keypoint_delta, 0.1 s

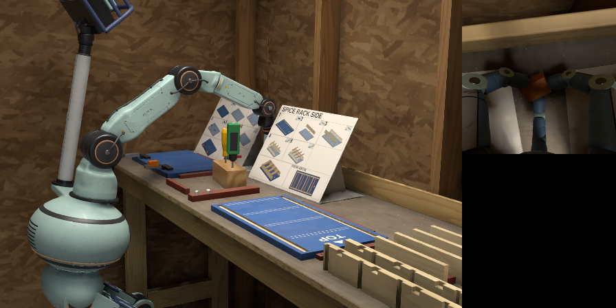R 201 530 2450, 30 94 15, -11 19 -98, 27, tips 0 -23 132, 18 11 132, -17 10 132. Base. Camera 548, 0 19 98, 100 0 0

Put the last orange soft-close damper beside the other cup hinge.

R496488498498503485502497515t500502499i499499499m503497499 B500500500
